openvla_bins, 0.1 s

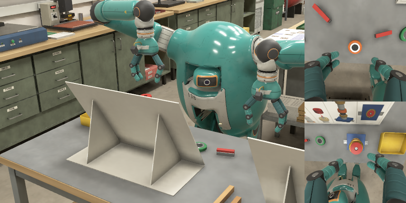R -16 -86 1410, 5 94 35, -86 -14 49, 58, tips 0 -38 146, 12 37 147, -12 37 147. L 356 70 1255, 5 93 36, -81 -17 56, 78, tips 0 48 145, 12 -47 147, -12 -47 147. Base. Camera 637, -5 -93 -35

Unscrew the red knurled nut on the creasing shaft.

128 128 128 128 128 128 117 128 128 128 128 128 128 128 128 128 128 128 128 128 128 128 158 128 128 128 128 128 128 128 128 128 130 129 129
